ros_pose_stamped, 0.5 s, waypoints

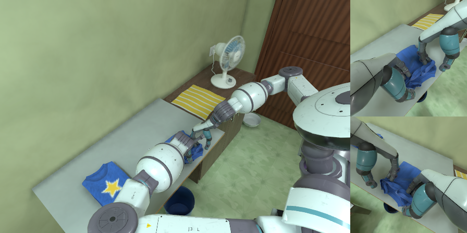R 552 -178 53, -20 25 -95, 98 1 -21, 45, tips 21 25 153, 30 91 155, 6 91 154. L 578 -63 55, -29 -12 -95, -87 45 21, 46, tips 22 -25 153, 30 -91 155, 6 -91 154. Camera 267 518 970, 40 -61 -69, -84 -54 0
right_pose: {position: {x: 0.5521, y: -0.1780, z: 0.0530}, orientation: {x: -0.702, y: -0.694, z: -0.015, w: 0.162}}
right_gripper: {position: 0.0451}
right_thumb: {thumb_x: 0.0214, thumb_y: 0.0254, thumb_z: 0.1533}
right_index: {index_x: 0.0299, index_y: 0.0907, index_z: 0.1546}
right_middle: {middle_x: 0.0057, middle_y: 0.0910, middle_z: 0.1542}
left_pose: {position: {x: 0.5784, y: -0.0630, z: 0.0548}, orientation: {x: 0.522, y: -0.838, z: -0.028, w: 0.159}}
left_gripper: {position: 0.0458}
left_thumb: {thumb_x: 0.0216, thumb_y: -0.0249, thumb_z: 0.1534}
left_index: {index_x: 0.0296, index_y: -0.0911, index_z: 0.1547}
left_middle: {middle_x: 0.0058, middle_y: -0.0911, middle_z: 0.1544}

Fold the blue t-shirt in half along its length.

right_pose: {position: {x: 0.5149, y: -0.1695, z: 0.0800}, orientation: {x: -0.703, y: -0.699, z: -0.036, w: 0.128}}
right_gripper: {position: 0.0453}
right_thumb: {thumb_x: 0.0213, thumb_y: 0.0255, thumb_z: 0.1533}
right_index: {index_x: 0.0299, index_y: 0.0908, index_z: 0.1546}
left_pose: {position: {x: 0.5415, y: -0.0545, z: 0.0822}, orientation: {x: 0.520, y: -0.844, z: 0.001, w: 0.133}}
left_gripper: {position: 0.0465}
left_thumb: {thumb_x: 0.0216, thumb_y: -0.0242, thumb_z: 0.1532}
left_index: {index_x: 0.0296, index_y: -0.0910, index_z: 0.1547}
left_middle: {middle_x: 0.0058, middle_y: -0.0913, middle_z: 0.1539}
